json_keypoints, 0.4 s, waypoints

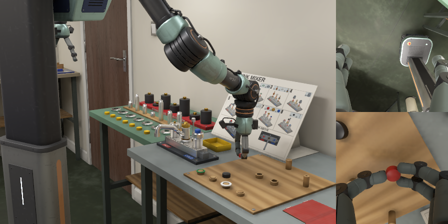R 319 -530 38, 0 0 -100, 88 47 0, 13, tips 0 -16 129, 12 15 131, -12 14 131. L 411 361 322, 0 0 -100, 0 -100 0, 126, tips 0 75 145, 12 -74 147, -12 -74 147. Base. Camera -973 -981 531, 84 48 -24, 50 -87 0
{"right": {"points": [319.3, -530.5, 157.8, 304.8, -537.8, 37.7, 333.9, -522.3, 37.8], "thumb": [0.0, -15.5, 128.8], "index": [11.5, 15.4, 131.0], "middle": [-11.5, 13.6, 130.9]}, "left": {"points": [411.2, 361.1, 442.5, 410.9, 288.1, 322.4, 410.9, 434.2, 322.5], "thumb": [0.0, 75.2, 145.4], "index": [11.5, -74.1, 146.5], "middle": [-11.5, -74.1, 146.5]}, "base": [0.0, 0.0, 0.000]}

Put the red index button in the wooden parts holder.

{"right": {"points": [309.3, -561.3, 121.3, 300.5, -566.1, 1.3, 318.2, -556.8, 1.3], "thumb": [0.0, 4.4, 114.8], "index": [11.5, -5.6, 117.0], "middle": [-11.5, -6.4, 115.9]}, "left": {"points": [411.2, 361.5, 442.3, 411.0, 288.5, 322.3, 411.0, 434.6, 322.3]}, "base": [-0.1, 0.3, 0.000]}
